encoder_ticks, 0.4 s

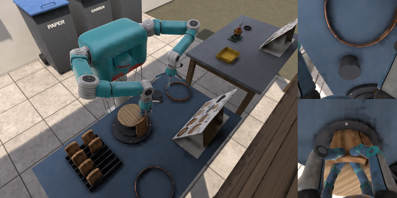R joints 96 43 -93 95 99 -73 157, 471 -127 155, 2 -2 -100, 3 -100 2, 14, tips 0 -14 121, 15 0 121, 0 14 121, -14 0 120. L joints 79 64 -83 128 -96 77 116, 354 217 125, 1 0 -100, 82 57 1, 126, tips 0 105 99, 104 0 100, 0 -104 100, -104 0 100. Torso joints 441. Base. Camera 972 -570 1067, -48 44 -76, 67 74 1
3137,2534,993,3130,3169,1215,3838,14,0,-14,121,15,0,121,0,14,121,-14,0,120,2946,2774,1104,3503,958,2919,3364,126,0,105,99,104,0,100,0,-104,100,-104,0,100,441,0,0,2048

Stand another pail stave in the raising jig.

3132,2556,994,3161,3154,1234,3850,0,0,2,111,-13,0,100,2,-11,103,9,0,104,2946,2775,1104,3503,958,2919,3364,126,0,105,99,105,0,99,0,-106,98,-106,0,98,441,0,0,2048
